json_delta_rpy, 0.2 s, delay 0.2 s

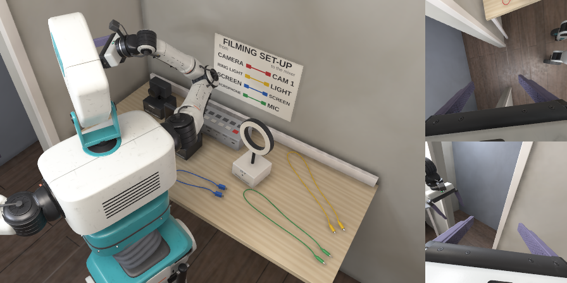R 456 -121 1330, 70 62 -35, 67 -74 5, 128. L 459 252 1160, 32 1 -95, -91 -25 -31, 128. Base. Camera -640 228 2049, 52 -45 -72, -64 -77 2

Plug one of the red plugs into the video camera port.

{"base": {"forward": 4.0, "left": 0.0, "turn_left": -0.1}}
